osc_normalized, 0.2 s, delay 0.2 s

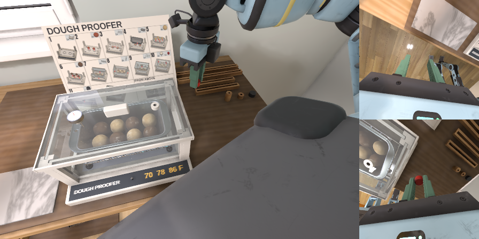R 439 -299 208, 1 0 -100, 39 -92 0, 21. L 432 409 213, 9 -2 -100, -17 -99 0, 45. Base. Head -36 52. Camera 165 -44 506, 50 -36 -79, -58 -81 0

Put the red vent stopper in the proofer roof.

[0.016, 0.268, 0.073, 0.000, 0.000, 0.000, 0.69, 0.000, 0.000, 0.000, 0.000, 0.000, 0.000, 0.19, 0.000, 0.000, 0.000, 0.000, 0.000]
